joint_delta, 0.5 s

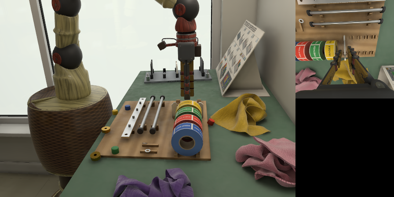R joints 19 12 22 88 0 57 -24, 581 -189 107, 0 0 -100, -9 100 0, 20. Torso joints 88. Camera 690 -1101 450, -25 90 -36, 97 24 -7

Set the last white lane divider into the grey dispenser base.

R501513525514504443501500
